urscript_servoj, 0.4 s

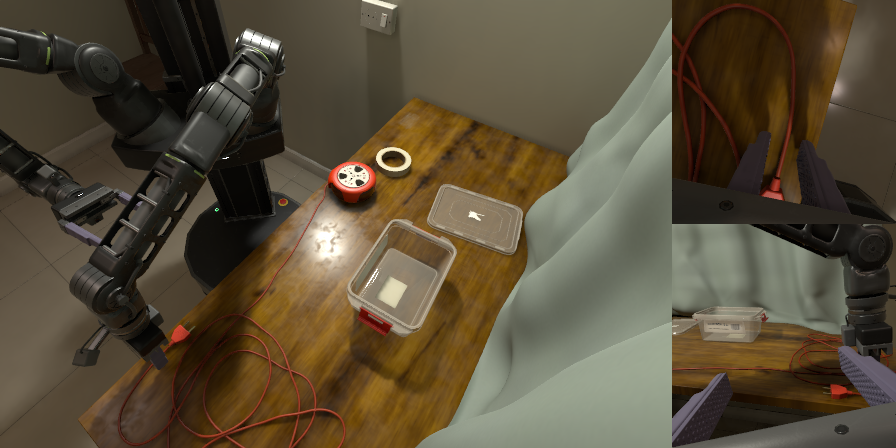R joints 28 33 -15 141 87 75 -19, 410 -129 156, 57 81 -12, 81 -54 23, 110. L joints -12 79 21 48 -43 58 -3, 658 -84 25, 13 -12 -98, -67 -74 0, 29. Torso joints 536. Camera 895 267 742, -59 9 -80, 15 99 0
servoj([0.4823, 0.5831, -0.2549, 2.4598, 1.5139, 1.3150, -0.3393]) # right
rq_move(0) # right
servoj([-0.2140, 1.3839, 0.3715, 0.8304, -0.7537, 1.0145, -0.0468]) # left
rq_move(187) # left
set_torso([0.536])

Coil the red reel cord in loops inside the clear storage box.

servoj([0.4804, 0.5783, -0.2545, 2.4642, 1.5149, 1.3135, -0.3389]) # right
servoj([-0.2116, 1.3869, 0.3703, 0.8291, -0.7538, 1.0117, -0.0493]) # left
